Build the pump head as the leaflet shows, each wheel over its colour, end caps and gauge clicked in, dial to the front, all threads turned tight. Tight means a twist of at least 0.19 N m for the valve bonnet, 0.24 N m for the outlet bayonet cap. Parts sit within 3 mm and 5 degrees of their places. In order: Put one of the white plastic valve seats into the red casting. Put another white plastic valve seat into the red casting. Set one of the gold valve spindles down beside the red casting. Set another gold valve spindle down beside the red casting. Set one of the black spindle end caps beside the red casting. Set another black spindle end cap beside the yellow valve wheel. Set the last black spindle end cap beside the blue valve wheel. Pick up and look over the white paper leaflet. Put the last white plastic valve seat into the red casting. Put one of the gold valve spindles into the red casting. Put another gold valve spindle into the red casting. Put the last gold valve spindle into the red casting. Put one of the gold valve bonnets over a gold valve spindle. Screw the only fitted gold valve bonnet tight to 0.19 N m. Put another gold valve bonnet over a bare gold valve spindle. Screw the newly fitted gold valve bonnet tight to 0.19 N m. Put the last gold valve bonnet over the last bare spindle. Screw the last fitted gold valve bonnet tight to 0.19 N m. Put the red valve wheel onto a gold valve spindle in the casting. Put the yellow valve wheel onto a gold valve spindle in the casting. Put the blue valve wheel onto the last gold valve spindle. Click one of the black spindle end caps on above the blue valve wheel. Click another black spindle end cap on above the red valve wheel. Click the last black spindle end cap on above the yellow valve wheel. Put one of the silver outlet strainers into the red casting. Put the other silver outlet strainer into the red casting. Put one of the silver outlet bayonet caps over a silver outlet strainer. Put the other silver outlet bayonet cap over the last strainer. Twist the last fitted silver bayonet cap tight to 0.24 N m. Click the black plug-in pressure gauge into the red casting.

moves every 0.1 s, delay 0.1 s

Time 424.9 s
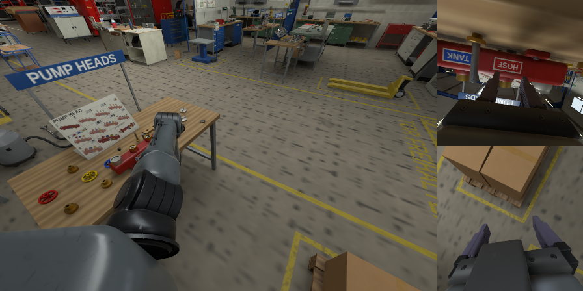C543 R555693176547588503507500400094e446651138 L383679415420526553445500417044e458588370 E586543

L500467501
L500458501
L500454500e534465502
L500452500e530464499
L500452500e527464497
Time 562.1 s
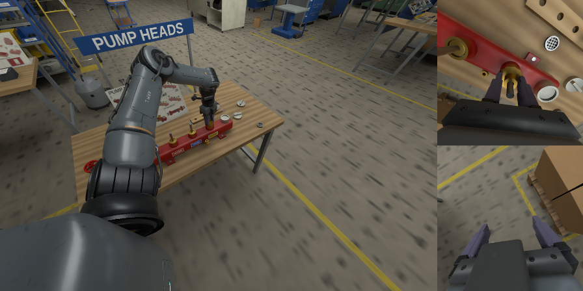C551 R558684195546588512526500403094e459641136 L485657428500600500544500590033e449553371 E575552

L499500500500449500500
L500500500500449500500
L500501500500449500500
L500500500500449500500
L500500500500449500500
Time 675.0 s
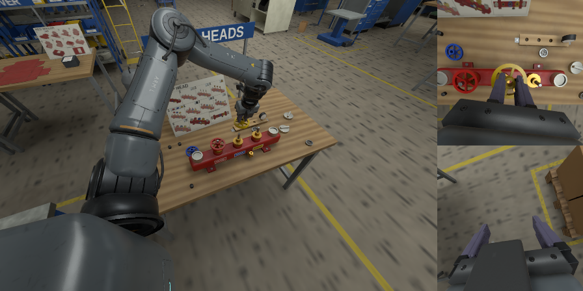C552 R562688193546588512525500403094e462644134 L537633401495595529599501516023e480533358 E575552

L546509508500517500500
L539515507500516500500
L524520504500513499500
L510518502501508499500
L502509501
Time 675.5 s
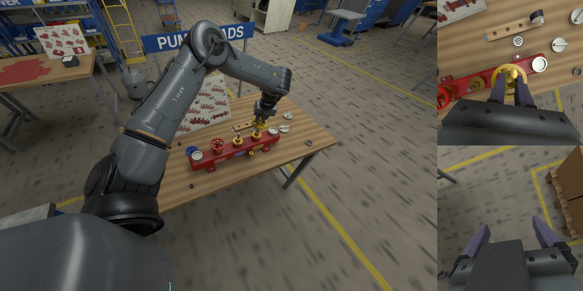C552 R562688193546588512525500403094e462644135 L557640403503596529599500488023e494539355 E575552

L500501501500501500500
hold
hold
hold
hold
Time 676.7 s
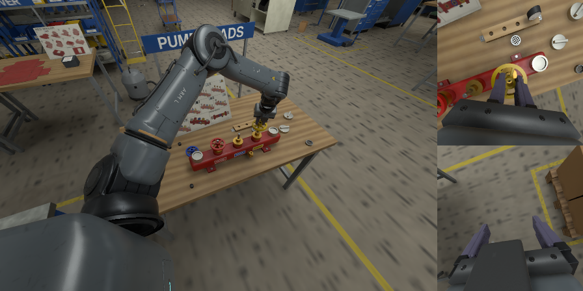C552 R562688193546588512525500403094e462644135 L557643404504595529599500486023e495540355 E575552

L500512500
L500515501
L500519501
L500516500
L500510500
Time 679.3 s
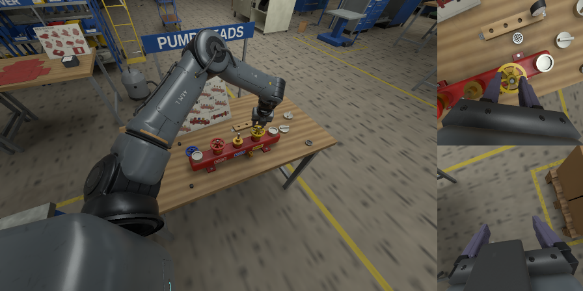C552 R562688193546588512526500403094e462644135 L552644403504596528599500486038e489539358 E575552

L449488495496500501500
L446496494496500501500
L445501494495500501500
L446505495495500501500
L447507495496499501500
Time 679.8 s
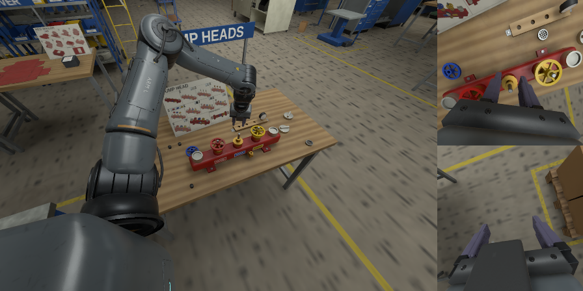C552 R562688193546588512526500403094e462644135 L522642401503598520599500486038e459537364 E575552

L449509494496500501500
L449512494496500501500
L448515494496500501500e468490491
L447518495496500501500e476485489
L448520495496499501500
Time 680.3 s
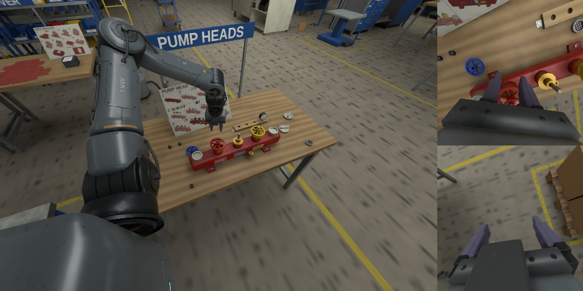C552 R562688193546588512526500403094e462644135 L494649397502599512599500485038e439536362 E575552

L450524495496499500500
L452528496496500500500
L455533496496500501500
L462538496496500501500
L469543496496500501500
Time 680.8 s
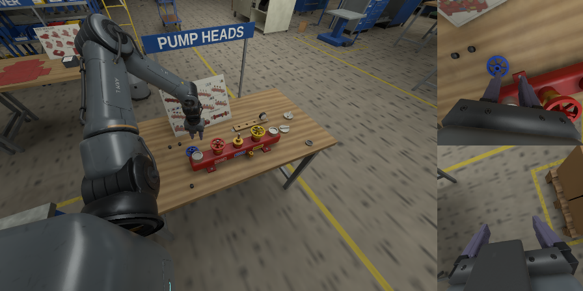C552 R562688193546588512526500403094e462644135 L469666395501600505599500486038e434537361 E575552

L478542497496500501500
L488535498
L496523499499500500500
L499511500
hold
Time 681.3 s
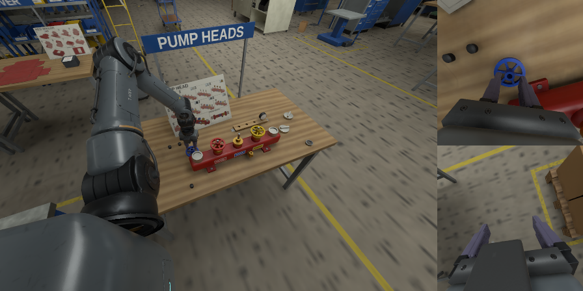C552 R562688193546588512525500403094e462644135 L463682394500600500599500486038e435548365 E575552

hold
hold
hold
L500507499
L500515498
L499517498
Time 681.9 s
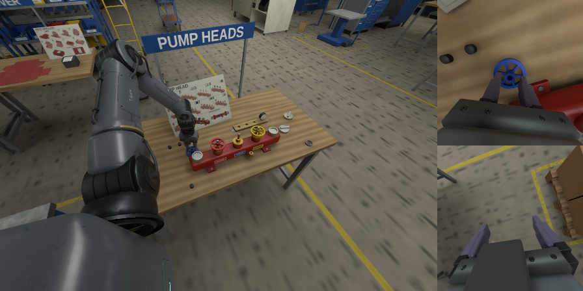C552 R562688193546588512525500403094e462644135 L463685394500600500599500486038e435551366 E575552

L500513499
L500507500
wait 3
L500500500500500500474
hold
hold
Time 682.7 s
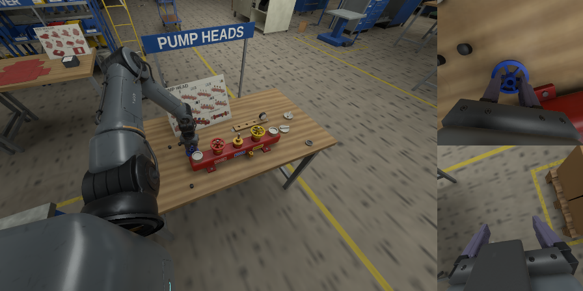C552 R562688193546588512526500403094e462644135 L463689394500600500599500486038e436554366 E575552

hold
hold
hold
L500495500
L500485500
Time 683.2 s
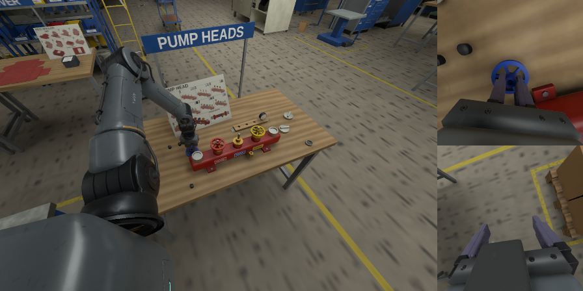C552 R562688193546588512525500403094e462644135 L463689394500600500599500486022e435553366 E575552

L502473501
L504464501
L509458500
L516455499
L522455499
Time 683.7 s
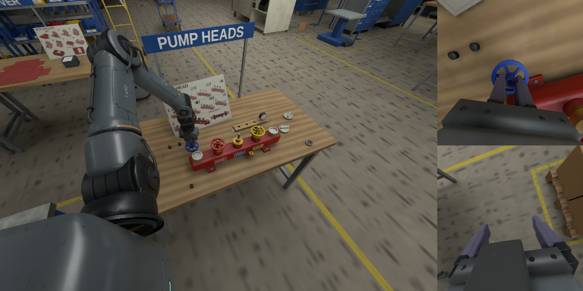C552 R562688193546588512525500403094e462644135 L466671394500600501599500486022e434538361 E575552

L528458499
L533462499
L537465499
L540469498
L543473498
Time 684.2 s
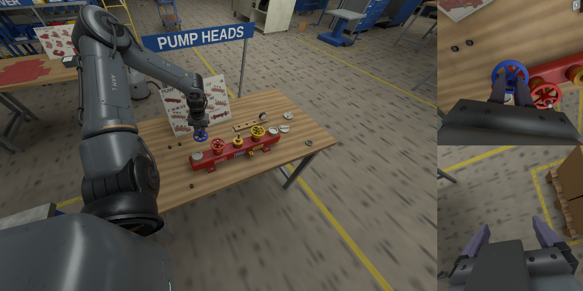C552 R562688193546588512525500403094e462644134 L483649393500600501599500486022e436531359 E575552

L545476498
L547479499
L548483499e530505507
L549487498e536502505
L550492498e541500503
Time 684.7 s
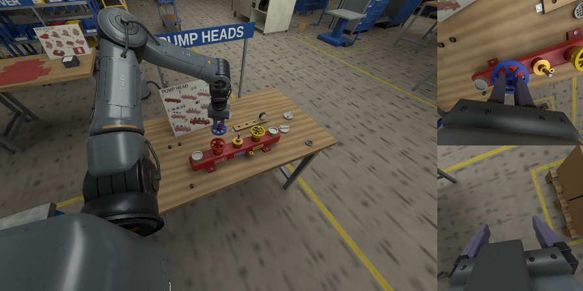C552 R562688193546588512525500403094e462645134 L508638392500600500599500486022e451533362 E575552

L550499499
L542508498
L528517498
L513517499
L504508500
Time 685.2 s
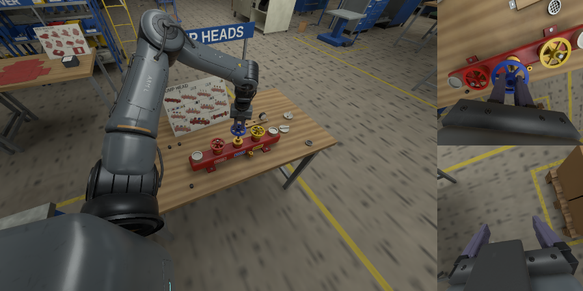C552 R562688193546588512525500403094e462644134 L529641390500600500599501486022e469535362 E575552

L501501501
hold
hold
L500504501
L499509502
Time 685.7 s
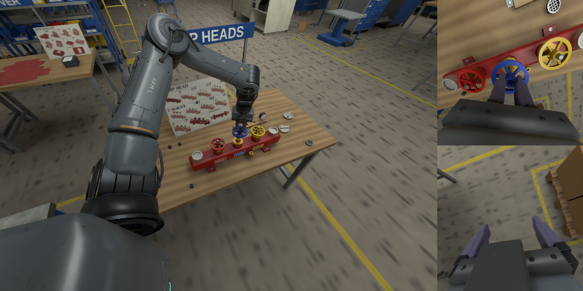C552 R562688193546588512525500403094e462644135 L530642390500600500599500486022e470536362 E575552

L499512502
L500512500
L500516500
L500519500
L499516500
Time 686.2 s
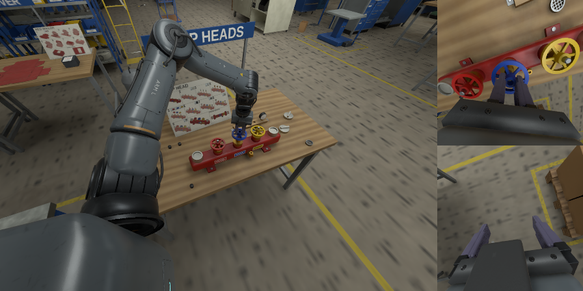C552 R562688193546588512525500403094e462644135 L529650391500600500599500486022e472540364 E575552

L500510500
hold
L500501500
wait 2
L500500500500500500514
hold
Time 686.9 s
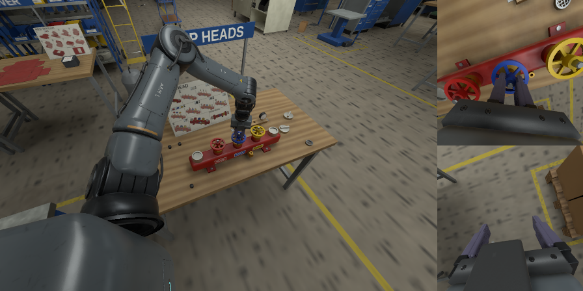C552 R562688193546588512526500403094e462644135 L529654391500600500599500486022e473541364 E575552

hold
hold
hold
hold
L500494500
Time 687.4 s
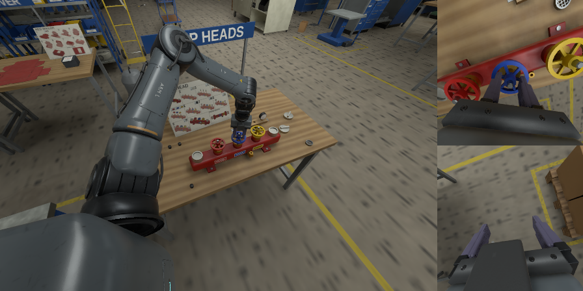C552 R562688193546588512525500403094e462644135 L529654391500600500599500486036e473541364 E575552

L500485500
L494476502
L482471504
L468476506
L456488508
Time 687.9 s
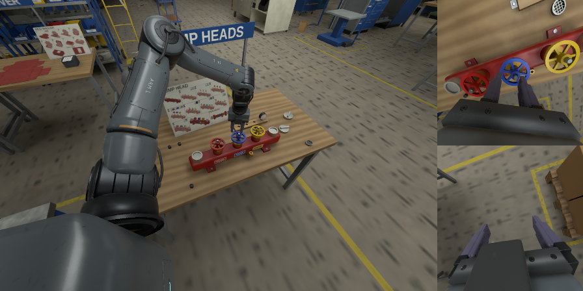C552 R562688193546588512526500403094e462644135 L522642393500600501599500486036e462536364 E575552

L450500509
L450508509
L451513509e470499496
L452515509e476493493
L452517509
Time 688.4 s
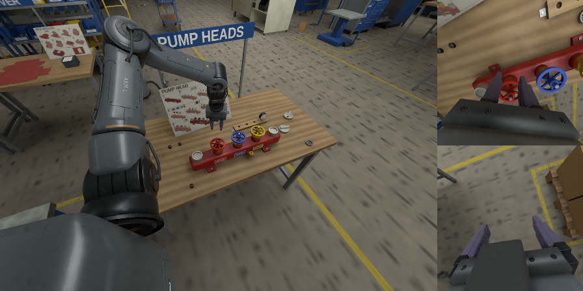C552 R562688193546588512526500403094e462644135 L495646398500600500599500486036e442536362 E575552

L452519509
L453521509
L454522509
L455523509
L455525509
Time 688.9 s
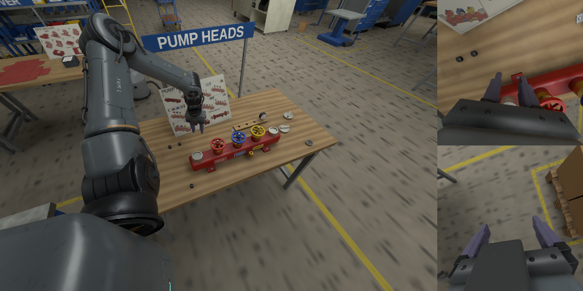C552 R562688193546588512526500403094e462644135 L470658403500600500599500486036e435535360 E575552

L456527508
L458529508
L461531507
L463533507
L470533505
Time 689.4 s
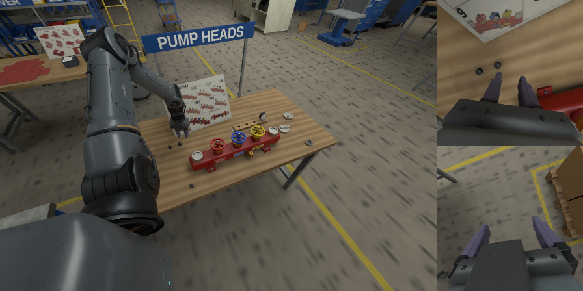C552 R562688193546588512526500403094e462644135 L447675408500600500599500486036e432544363 E575552

L481529503
L491520502
L497509501
hold
hold
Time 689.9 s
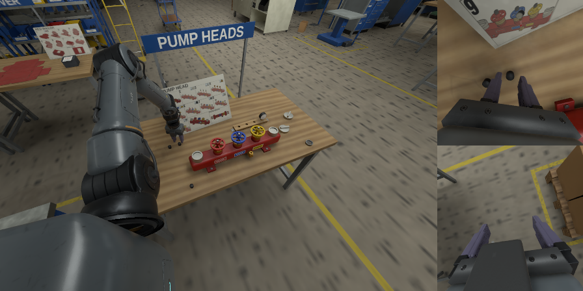C552 R562688193546588512526500403094e462644135 L441684409500600500599500486036e433551365 E575552

hold
L500508499500500500497
L500515498
L500517498
L500513500
L500507500
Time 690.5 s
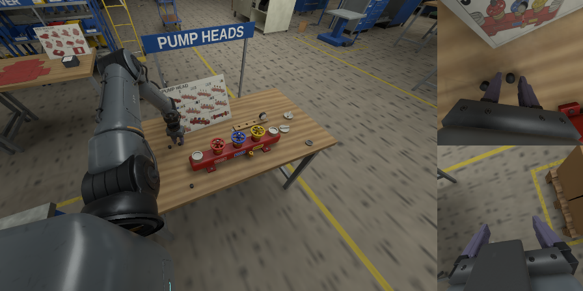C552 R562688193546588512525500403094e462644135 L441690408500600500599500486033e433556366 E575552

L500502500
hold
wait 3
L500500500500500500467
hold
hold
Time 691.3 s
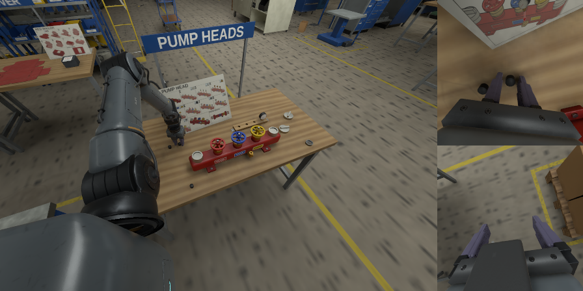C552 R562688193546588512525500403094e462644135 L441691408500600500599500486029e433556366 E575552

hold
hold
hold
L500495500
L500485500
L505475500
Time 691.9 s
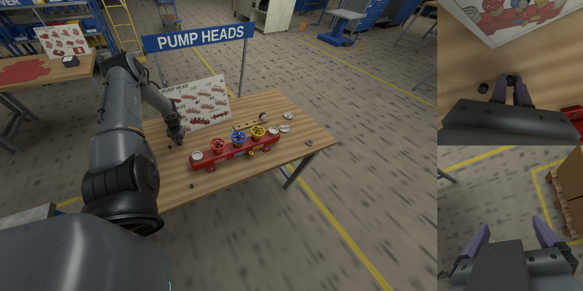C552 R562688193546588512525500403094e462644135 L441689408500600500599500486018e433554366 E575552

L514467498
L524465495
L532466493
L538468491
L541470491
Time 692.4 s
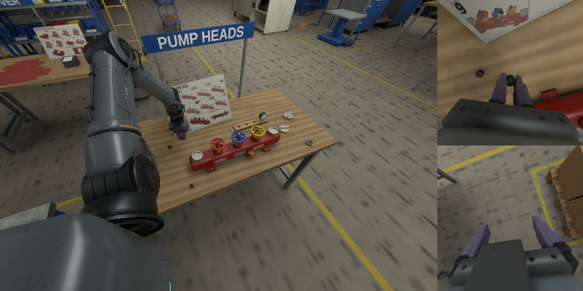C552 R562688193546588512525500403094e462644134 L453671405500600501599500486018e433540362 E575552

L542472491
L543474491
L544475490
L545476490
L545478490
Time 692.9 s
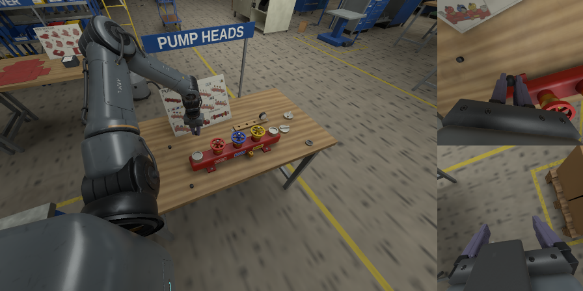C552 R562688193546588512525500403094e462644134 L477656400500600501599500486018e436536361 E575552

L546479490
L547480490
L547481490
L547483490
L548485490
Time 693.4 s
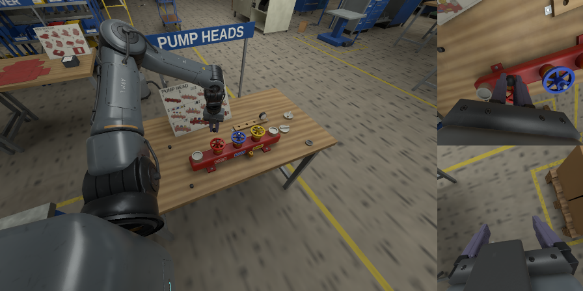C552 R562688193546588512525500403094e462644134 L502645394500600501599500486018e445540364 E575552

L549488490e537498503
L550491490
L544500490
L531511492
L517513496
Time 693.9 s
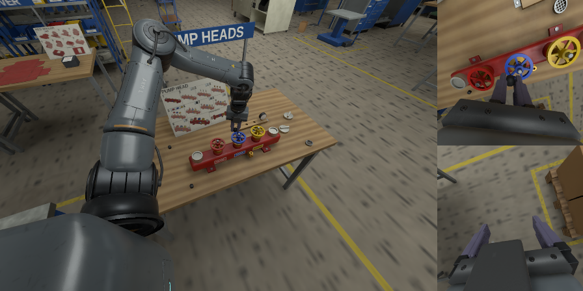C552 R562688193546588512525500403094e462644134 L527642389500600500599501486018e466539364 E575552

L506506499
hold
hold
hold
L500503506
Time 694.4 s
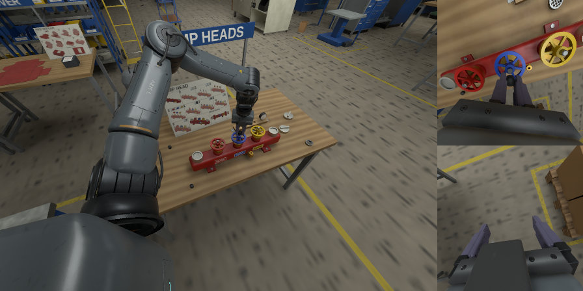C552 R562688193546588512525500403094e462644135 L530644388500600500599500486018e467539364 E575552

L499506511
L499508509
L500509503
L500509500
L500508500
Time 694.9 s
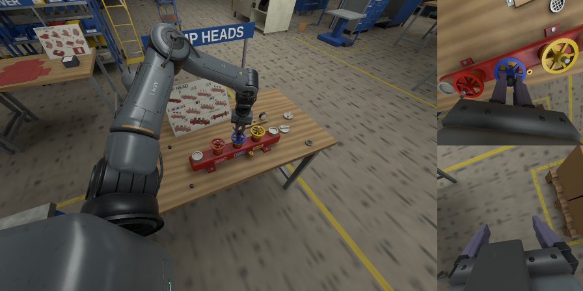C552 R562688193546588512525500403094e462644134 L529648391500600500599500486019e469541365 E575552

hold
L500501500
hold
hold
L500503500
L500505500
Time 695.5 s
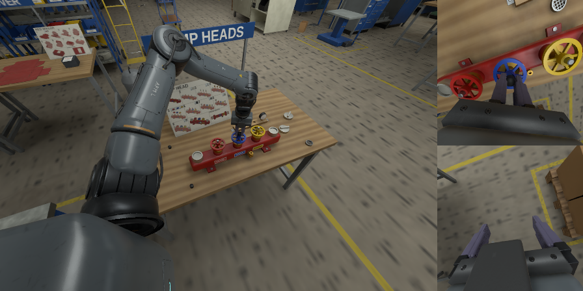C552 R562688193546588512526500403094e462644135 L529650391500600500599500486018e470542365 E575552

L500507500
L499509499
L499511499
L499513499
hold
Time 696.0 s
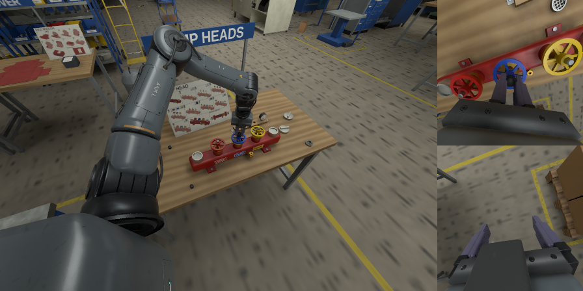C552 R561692189546588513527500404094e462648129 L525654386500600500599500488018e466546359 E575552

hold
L500509500
L500507500
L500504500
L500501500
L500499500
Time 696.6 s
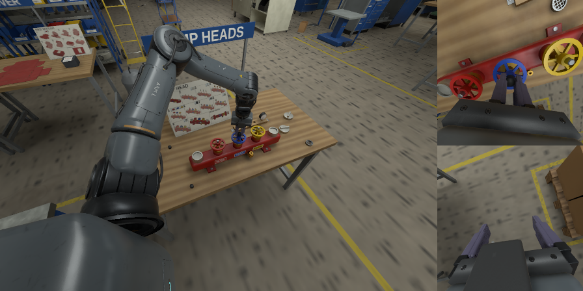C552 R562688193546588512525500403094e462644134 L530650391500600500599500486018e470542365 E575552

L500497500
L500496500
hold
hold
L500498500499500500515
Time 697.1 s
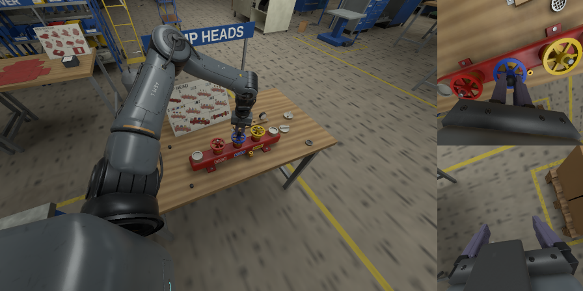C552 R562688193546588512526500403094e462644135 L529649391500600501599500486018e469542365 E575552

hold
hold
hold
hold
hold
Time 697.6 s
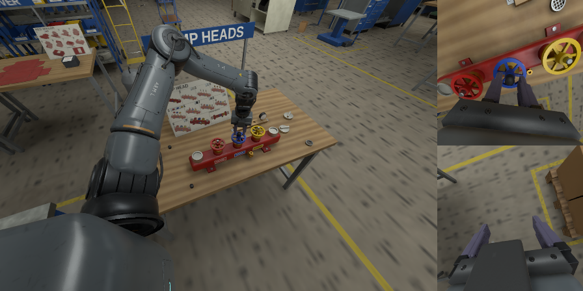C552 R562688193546588512525500403094e462644135 L529649391500600500599500486033e469541365 E575552

L499495500
L498484500
L487479502
L468483504
L453493505
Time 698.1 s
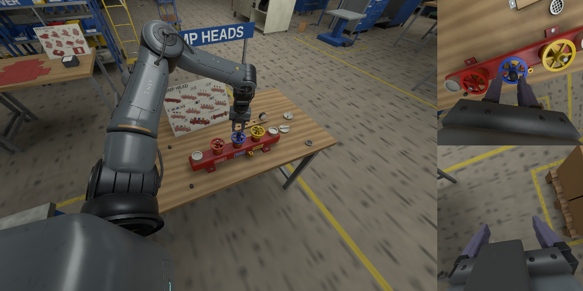C552 R562688193546588512526500403094e462644135 L523641392501600500599499486033e460539365 E575552

L447503505e455499498
L446510504e462492493
L447512505e466490491
L446515505e472489490
L446516506
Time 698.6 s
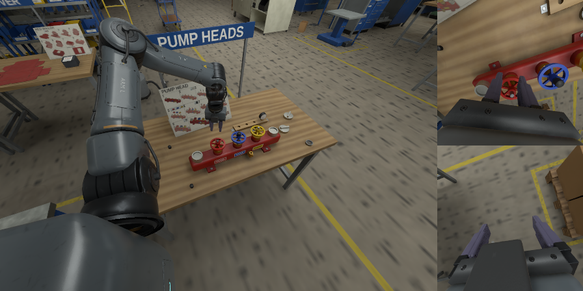C552 R562688193546588512526500403094e462644135 L494646395501600500599499486033e439536362 E575552

L446518506
L447519506
L448520506
L449521505
L450522505
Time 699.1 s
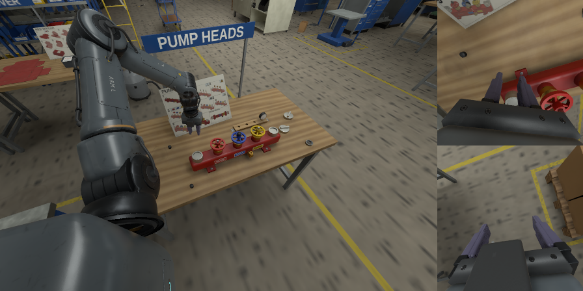C552 R562688193546588512526500403094e462644135 L465657398500600499599500486033e430533358 E575552

L450523505
L451524505
L452526505
L454529505
L456532504
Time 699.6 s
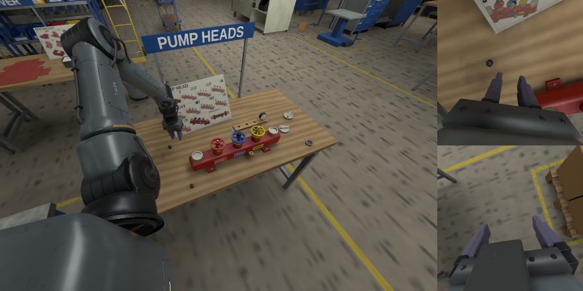C552 R562688193546588512526500403094e462644135 L438671401500600499599500486033e427538359 E575552

L464532503
L476530503
L487521502
L495509500
L499502500
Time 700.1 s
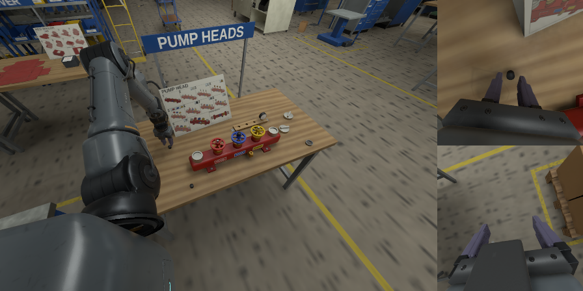C552 R562688193546588512525500403094e462644135 L427684403500600499599499486033e427548363 E575552

hold
hold
L501507500
L502514499
L502516498
L501514499
